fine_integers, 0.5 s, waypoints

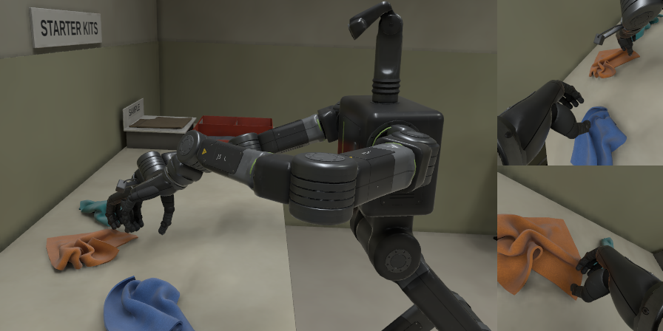R 692 -122 43, 2 -1 -100, 86 -51 3, 30, tips 15 24 124, 21 69 125, 4 69 125, -13 70 122, -28 72 109. L 556 174 183, 8 -3 -100, -94 32 -9, 39, tips 15 -20 124, 21 -74 125, 4 -74 125, -12 -75 122, -27 -77 109. Base. Camera 398 1085 602, -5 -96 -29, -100 4 4
69176,-12247,4263,27083,15433,205,2974,1515,2447,12413,2068,6922,12513,411,6919,12500,-1273,6994,12162,-2766,7241,10875,55647,17443,18268,-18017,25100,-1165,3898,1518,-1986,12395,2092,-7388,12542,380,-7381,12487,-1240,-7537,12203,-2701,-7719,10897,0,0,0

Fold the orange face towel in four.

69133,-12461,1638,27079,15427,214,2982,1524,2504,12453,2064,6874,12509,411,6925,12497,-1275,6989,12165,-2759,7227,10874,55723,17321,18242,-18047,25061,-1162,3913,1529,-1954,12400,2090,-7469,12519,382,-7400,12492,-1242,-7518,12200,-2707,-7700,10898,-3,25,1
